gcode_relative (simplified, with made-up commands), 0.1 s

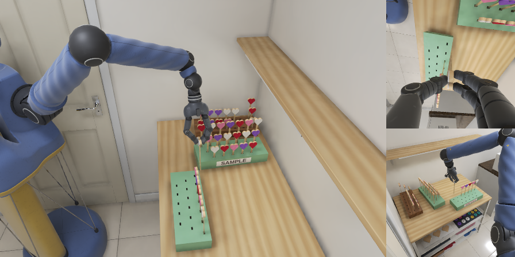R 332 -899 315, -24 -25 -94, 65 -76 3, 7, tips 0 -16 177, 15 14 178, -15 14 178. Base. Camera -531 -1324 1119, 70 37 -61, 47 -88 0

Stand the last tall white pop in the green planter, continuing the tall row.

G91 G1 X-10.8 Y-1.1 Z-8.5 A-0.1 B-0.1 C-1.3 S0.0
